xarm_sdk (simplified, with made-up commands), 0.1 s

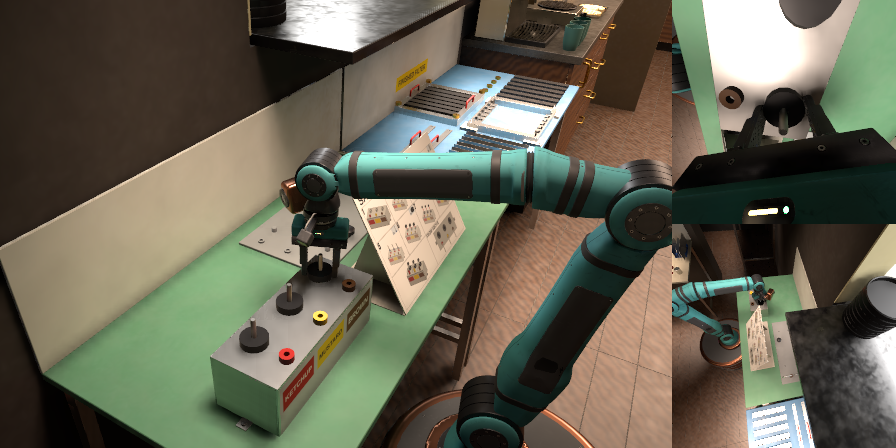R 457 93 946, 0 1 -100, 91 41 0, 53. Base. Camera -27 892 1666, 41 -73 -54, -86 -51 3
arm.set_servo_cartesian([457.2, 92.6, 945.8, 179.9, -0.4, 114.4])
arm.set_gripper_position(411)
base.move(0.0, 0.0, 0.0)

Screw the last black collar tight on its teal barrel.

arm.set_servo_cartesian([457.7, 91.5, 946.7, 179.9, 0.1, 104.9])
arm.set_gripper_position(336)
base.move(0.0, 0.1, 0.0)
